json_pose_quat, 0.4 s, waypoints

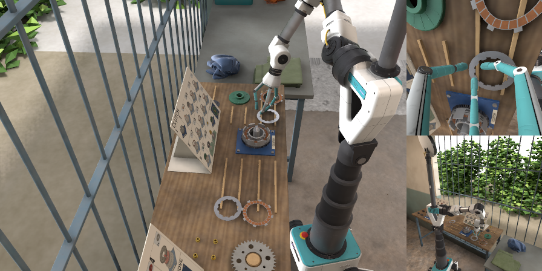R 218 -483 34, 28 9 -96, -67 73 -13, 31, tips 0 -22 199, 19 11 199, -19 11 200. Base. Camera 683 931 1257, -9 -72 -68, -98 17 -5
{"arm": {"position": [0.218, -0.483, 0.034], "rotation": [0.149, -0.366, 0.918, -0.010], "gripper": 0.031, "thumb": [0.000, -0.022, 0.199], "index": [0.019, 0.011, 0.199], "middle": [-0.019, 0.011, 0.200]}, "base": [0.000, 0.000, 0.000]}

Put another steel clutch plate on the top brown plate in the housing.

{"arm": {"position": [0.214, -0.478, 0.043], "rotation": [0.121, -0.361, 0.925, -0.007], "gripper": 0.043, "thumb": [0.000, -0.027, 0.199], "index": [0.023, 0.013, 0.199], "middle": [-0.023, 0.013, 0.200]}}
